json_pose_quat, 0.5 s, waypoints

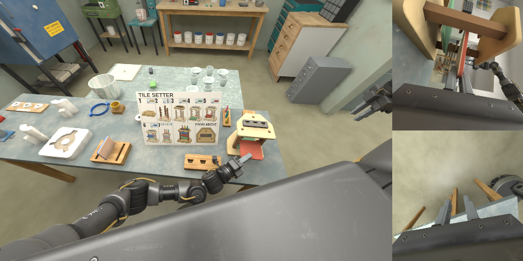R 323 -820 234, 1 1 -100, -85 53 0, 30. L 306 -319 107, 30 -95 0, 1 1 100, 9. Base. Camera 121 -19 672, 56 -15 -81, -25 -97 0
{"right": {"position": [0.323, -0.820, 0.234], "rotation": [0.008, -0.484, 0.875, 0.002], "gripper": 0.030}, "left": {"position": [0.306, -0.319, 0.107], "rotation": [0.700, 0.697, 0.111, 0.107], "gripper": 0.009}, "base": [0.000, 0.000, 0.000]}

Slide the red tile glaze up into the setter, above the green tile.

{"left": {"position": [0.357, -0.339, 0.106], "rotation": [0.701, 0.697, 0.111, 0.108], "gripper": 0.006}}
